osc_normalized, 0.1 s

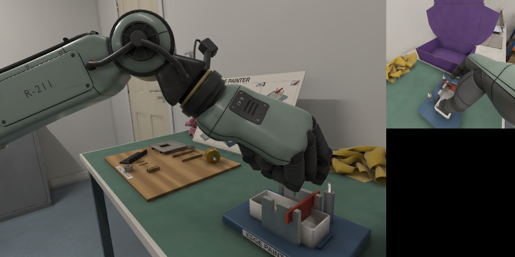R 624 -435 114, 57 8 -82, 10 -99 -4, 45, tips 19 12 149, 19 100 151, 8 53 89, -13 48 80. Camera 310 -566 251, 68 70 -20, 71 -70 -7

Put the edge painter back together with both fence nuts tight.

[0.012, 0.038, 0.019, -0.012, 0.048, 0.110, -0.05, 0.000, -0.022, 0.000, 0.001, 0.023, 0.000, 0.000, 0.000, 0.000, 0.000, 0.000, 0.000]
